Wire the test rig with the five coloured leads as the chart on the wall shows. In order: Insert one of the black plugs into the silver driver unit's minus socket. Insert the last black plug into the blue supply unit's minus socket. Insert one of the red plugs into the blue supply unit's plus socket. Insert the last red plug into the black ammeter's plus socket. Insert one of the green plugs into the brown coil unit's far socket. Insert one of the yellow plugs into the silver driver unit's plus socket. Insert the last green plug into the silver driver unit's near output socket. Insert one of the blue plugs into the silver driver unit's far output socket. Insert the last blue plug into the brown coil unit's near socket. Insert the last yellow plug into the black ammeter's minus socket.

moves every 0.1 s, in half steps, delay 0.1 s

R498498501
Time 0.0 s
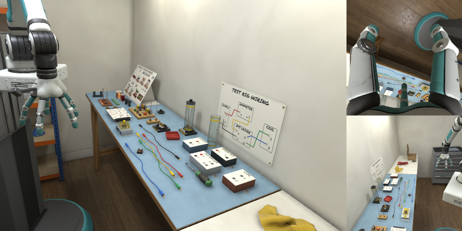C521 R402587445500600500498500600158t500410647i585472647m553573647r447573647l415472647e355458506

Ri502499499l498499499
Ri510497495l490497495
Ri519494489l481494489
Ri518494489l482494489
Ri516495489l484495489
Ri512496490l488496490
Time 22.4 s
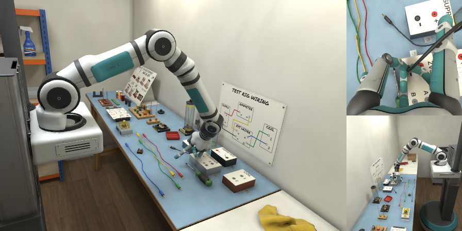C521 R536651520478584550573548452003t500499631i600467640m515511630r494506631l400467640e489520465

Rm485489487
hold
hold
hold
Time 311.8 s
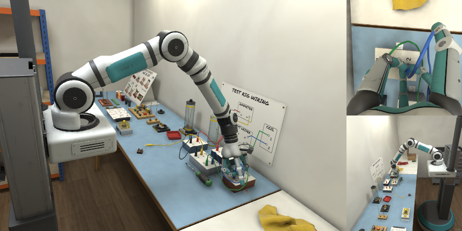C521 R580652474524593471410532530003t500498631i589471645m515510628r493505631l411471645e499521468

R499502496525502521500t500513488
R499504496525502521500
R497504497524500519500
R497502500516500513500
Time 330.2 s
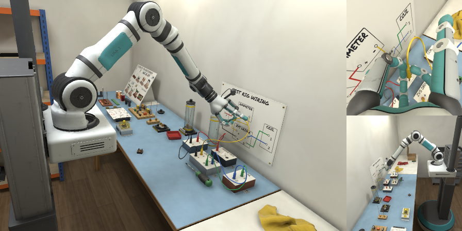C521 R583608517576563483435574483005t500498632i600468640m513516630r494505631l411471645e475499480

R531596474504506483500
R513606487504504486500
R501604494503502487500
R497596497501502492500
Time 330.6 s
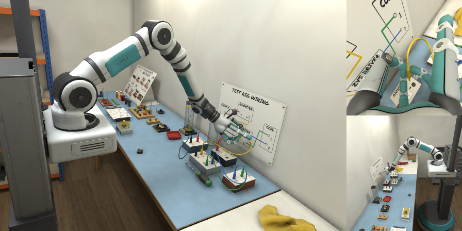C521 R589629513582554481443581487005t500498632i600468640m513516630r494505631l411471645e485514485

R496576498502502496500
R497550497
R499528498
hold
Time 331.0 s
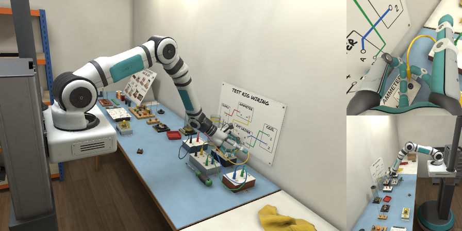C521 R589644513583552480446583488005t500498632i600468640m513516630r494505631l411471645e490527489

hold
hold
hold
R488506502503500500500
R480516507504502499500
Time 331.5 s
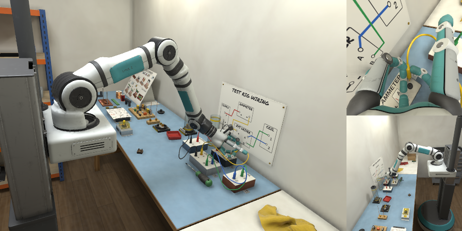C521 R589645513583552481445583488005t500498632i600468640m513516630r494505631l411471645e491528490

R485518507
R495514504
R500510500
R500506500501500502500
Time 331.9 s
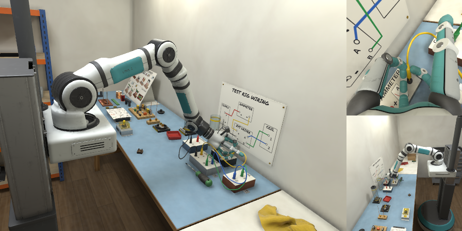C521 R586648515583552481446583490005t500498632i600468640m513516630r494505631l411471645e490531491

R496500501499496508500
R490496501496492517500m492493494
R488496502495490522500
R491498505496490527500
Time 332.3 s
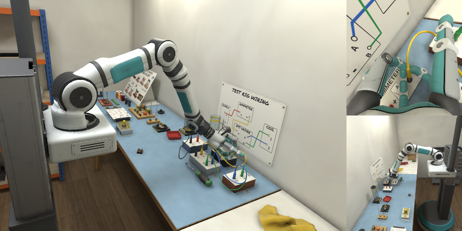C521 R586649515580557482441580488004t500497632i600468640m513515630r494505632l411471645e490529491

R492500506497492528500
R491502505497492528500
R493502504499494530500
R494502502500496528500
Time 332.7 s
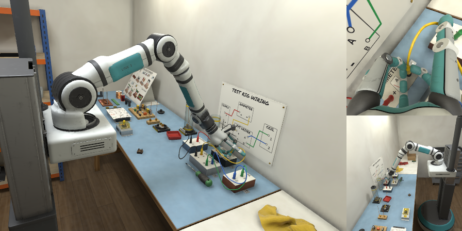C521 R584649517568572486427566481005t500497632i600468640m515514631r494505631l411471645e490524488

R497502503501496517500
R497500500501498507500
hold
hold
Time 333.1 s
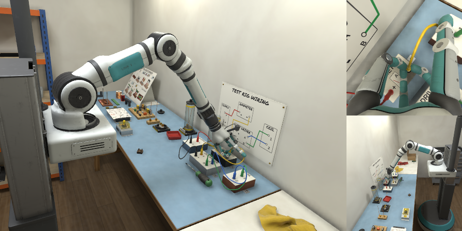C521 R583650518558580487419555479005t500497632i600468640m516513631r494505631l411471645e491523486

hold
hold
hold
hold
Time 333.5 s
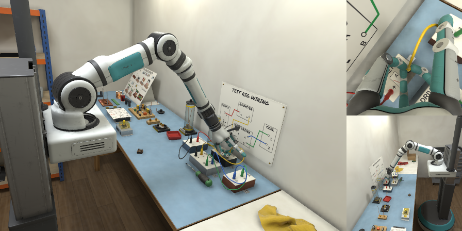C521 R583650518558580487419555479005t500498632i600468640m516513631r494505631l411471645e491523486

hold
hold
hold
R494500502495500507500t500515485m488492491r511488487
R491502508489500512500t500520478m485488486r514483481l499500500
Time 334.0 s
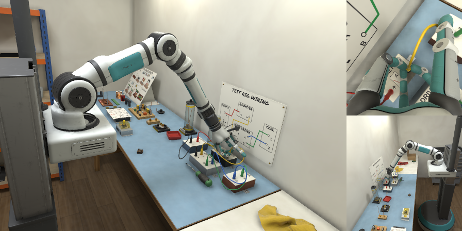C521 R583650518557581487419554478005t500498632i600468640m516513631r494505631l411471645e491523486

R490502506492498512500t500521477m484487485r515483480
R493502504t500521476l500501500
R497502500501500502500m483488485l501500500
R499504498
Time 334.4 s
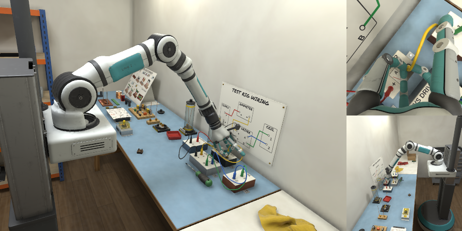C521 R581650519552584483416548475004t500499631i600468640m517511630r494506631l410471645e491525487

R500504497
R497506497
R497508497
R497506497
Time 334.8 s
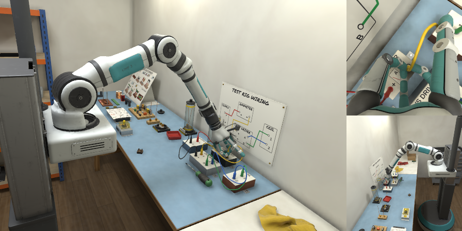C521 R581651519552584483416548476004t500499631i600468640m517510630r494506631l411471645e491526487

R497504497
hold
hold
R499502496504500515500t500519480m484492488r513484483
R499498496507500528500t500517482m485493490r512485485
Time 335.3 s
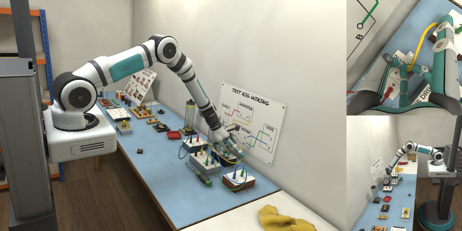C521 R581652519552584484416548476004t500499631i600468640m517510630r494506631l411471645e491526488

R501498494510500531500t500516484m486494491r512486486
R499500496510500531500t500515485m486495491r511487487
R497500497510500531500t500514486m487495492r511487488
R497500497510500531500m487496492r511488488
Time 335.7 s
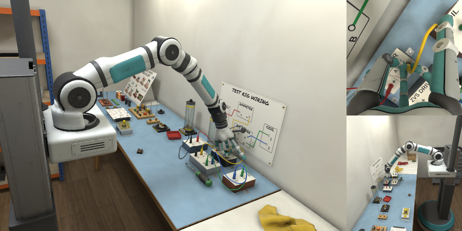C521 R581652519533594489407530478004t500498632i600468640m518511630r494506632l411471645e494527484

R497502497510498531500t500514487m487496493r510488489
R497502497510498531500t500513487
R497500497507500518500
R499500498502500506500r510489489
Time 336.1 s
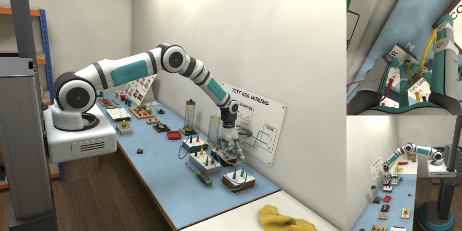C521 R580652519511599496403510478004t500498632i600468640m517511630r494506632l411471645e499534480

hold
hold
Rt500513488m490495494
Rt500506492i503499498m491497496r507494493l494498497
Rt500494498i505498496m494500500r501502498l487496492
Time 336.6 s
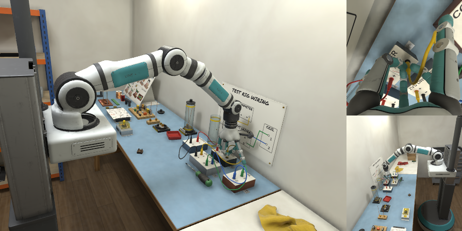C521 R580652519508600497403507478004t500498632i600468640m517511630r493506632l411471645e499535480

Rt500485501i511496491m495502502r497508500l482495489
Rt500486501m496503503r497509501l484495489
Rm495504502r497510502l487496490
Rm494504502r498507502
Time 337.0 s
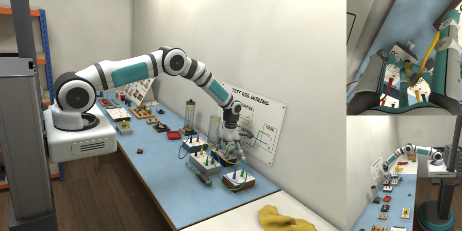C521 R580652519508600497403507478015t500486632i608465634m515511632r490510631l394466635e499535480

Ri503499497
R497496497t500499500m495502500r500499500
R494484492
R490474488
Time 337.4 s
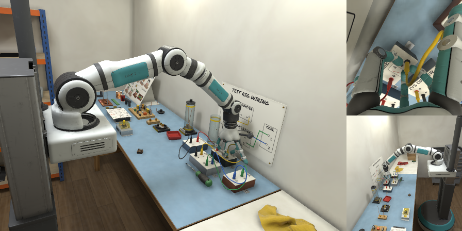C521 R580652519508600497403507478022t500482632i611464630m511516634r489517633l388464629e499534480

R491478489m500499499
R495492494m502498499
hold
Rt500501500m500497500r501499500
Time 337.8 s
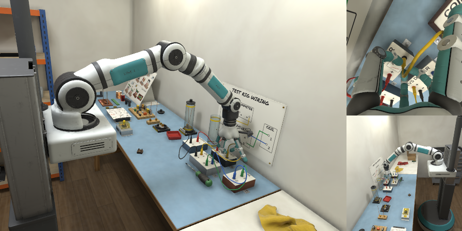C521 R579649518508600497403507478020t500482632i611464631m509516633r489515633l387464629e498530479

Rt500505500m498495500r503496500
hold
Rt500505500m497495500r503496500
Rt500505500m497496500r503496500
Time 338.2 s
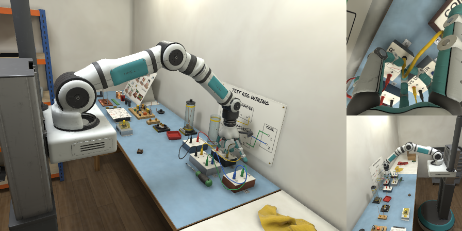C521 R579649518508600497403507478013t500485632i611464631m508511633r491512633l387464629e498530479

Rt500505500m497496500r503496500
Rt500505500m496495499r503496499
Rt500500499m496495501r501500499
Rt500502498m498498498r502498498
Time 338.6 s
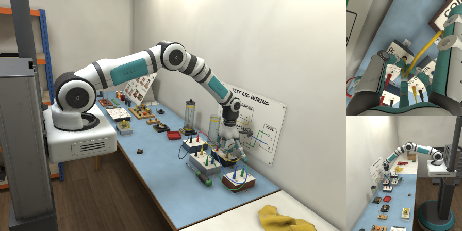C521 R579649518508600497403507478005t500489634i611464631m506508634r493510634l387464629e498530479

Rt500508494i500501500m495494493r505494494l503501502
Rt500513490i497501502m493491489r508490491l506502505
Rt500513490i494502505l506502505
Rt500514489i494502505m492490489r509489490l506502505
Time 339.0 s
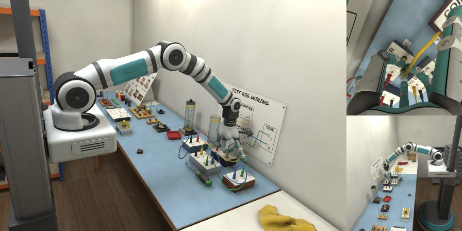C521 R579649518508600497403507478005t500489633i609465633m506507634r493510634l390464631e498530479

Rt500515488i495501503m491489488r509488489l506502505
Rt500516486i497501502m490488486r510487487l506502505
R499504498l506502504
R499506498l506502504
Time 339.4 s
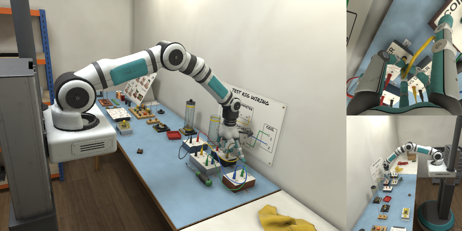C521 R579649518508600497403507478005t500490634i599468641m506507634r492510634l397467637e498530479

R497514497l507502504
R497522497i503499498l507502504
R496528498m490488487l507502504
R493532498
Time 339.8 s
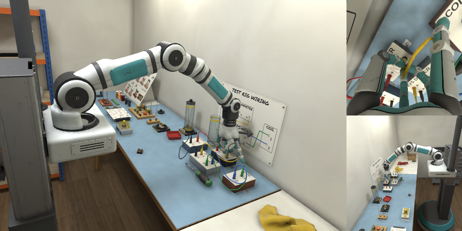C521 R579649518509600497403508478005t500490633i597469642m507507634r492509633l404469642e499531479

R496534495t500516487r510487489l504501502
R498536494
R499530498
R498532501
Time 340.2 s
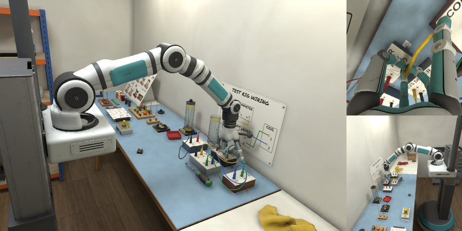C521 R579651518509600498403508478006t500490632i599468641m507508634r492510632l409470645e499532479

hold
R497534500
hold
hold
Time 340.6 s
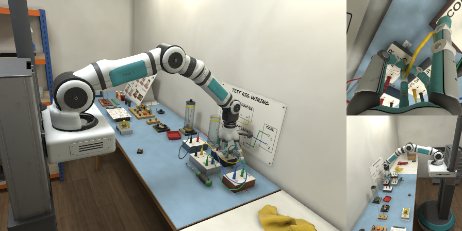C521 R579651518509600498403508479006t500490632i599468641m507508634r492510633l410471645e499533479

R494530499
R494530499
R494528499t500514490
R494514499t500509494i504499497m492490491r508490491l495499497
R494498499t500499499i507498495m499499496r502498496l487496492
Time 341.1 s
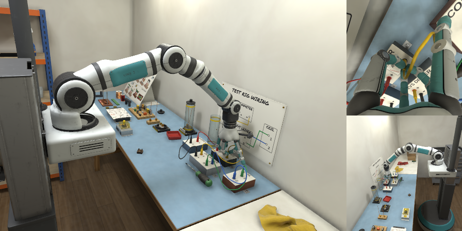C521 R579651518509600498403508479006t500491631i599468641m507509634r492510634l410471645e499533479

R494496499t500492501i512496490m503505498r498503498l483494489
R494494499t500497501m500501499r501500499l485495489
R496482498t500495502m502504501r498503501l489496492
R500468497t500495501i506498495m503505501r497505501l492498494
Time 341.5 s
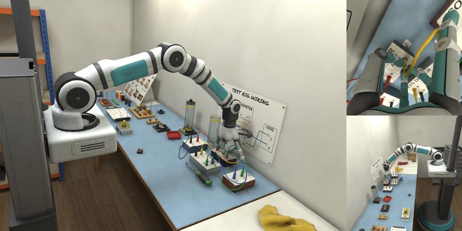C521 R579651518508600497403507478012t500486632i606466635m508511632r492511632l394465634e499532479

R503450497t500491500i506498495m505508500r495507500
R503434497t500489500i506498495m506509500r493509500
R499412496503502503500t500489500m507510500r493510500
R491396492504506507500
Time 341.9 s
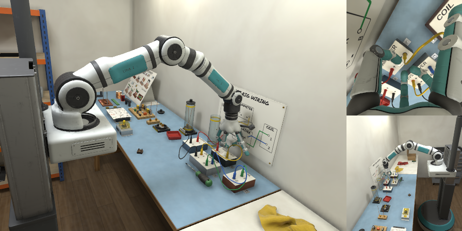C521 R579638518508600497403507479030t500476633i612464630m513519632r487518632l388464630e497525478

R484390487503508510500
R477396485503508513500
R477422485i502499498
R483450488501502504500
